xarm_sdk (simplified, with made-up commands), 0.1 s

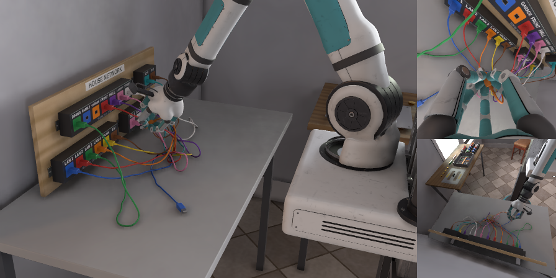R 617 -202 195, 59 -28 -76, -43 -90 0, 13, tips 0 -15 143, 11 -3 146, 12 9 143, -11 9 144, -10 -3 145. Base. Camera 72 907 707, 29 -86 -41, -94 -33 3
arm.set_servo_cartesian([617.4, -202.2, 194.8, -179.9, -40.6, -25.4])
arm.set_gripper_position(70)
arm.move_thumb(0.0, -14.8, 143.4)
arm.move_index(11.3, -2.7, 146.0)
arm.move_middle(11.6, 8.6, 143.5)
arm.move_ring(-11.2, 8.7, 143.5)
arm.move_little(-10.4, -2.9, 145.3)
base.move(0.0, 0.0, 0.0)

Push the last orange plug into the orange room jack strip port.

arm.set_servo_cartesian([649.6, -206.3, 203.3, -179.3, -51.0, -31.8])
arm.set_gripper_position(131)
arm.move_thumb(0.0, 9.2, 125.4)
arm.move_index(-32.7, 4.4, 100.0)
arm.move_middle(-25.5, -9.0, 110.7)
arm.move_ring(23.7, -10.2, 111.6)
arm.move_little(32.5, -1.7, 103.3)
base.move(0.0, -0.1, 0.0)
